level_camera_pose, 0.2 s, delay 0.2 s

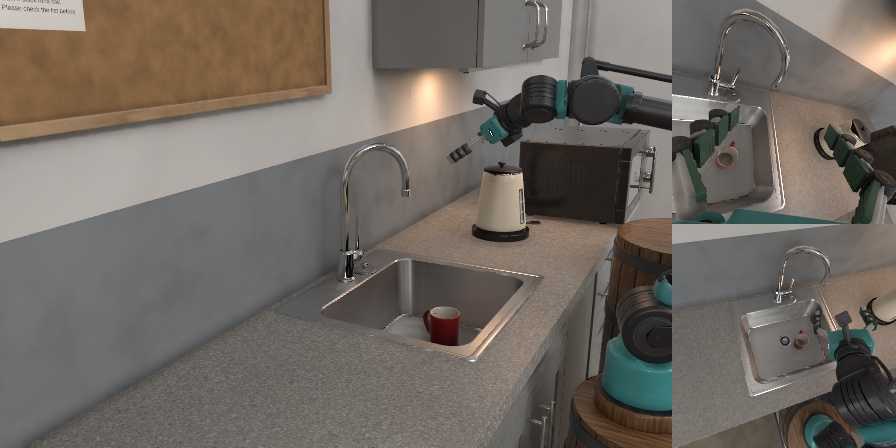R 303 245 1481, -41 49 77, 72 -35 60, 108. Camera 782, -1 28 96, 100 3 0
R576561620459549577572465560108

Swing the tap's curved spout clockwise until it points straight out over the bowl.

R564575637462561570580485558075
